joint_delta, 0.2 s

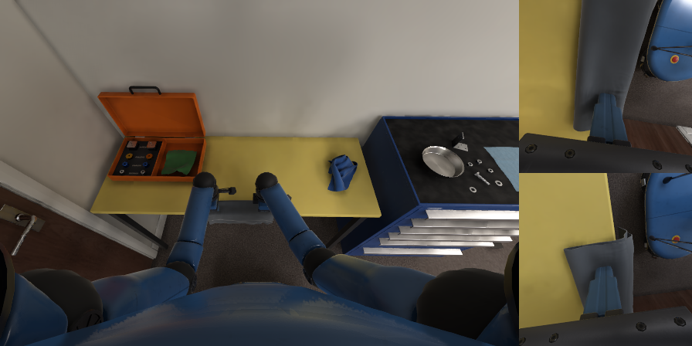R joints -26 14 72 2 -85 -64, 475 -16 15, 0 4 -100, -100 0 0, 0. L joints -4 7 82 0 -89 93, 476 191 14, 0 0 -100, -100 0 0, 0. Torso joints 774. Base. Head 0 57. Camera 100 0 887, 54 0 -84, 0 -100 0

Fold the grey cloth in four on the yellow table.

R500500499500501500500 L500500499500501500500 B500500500
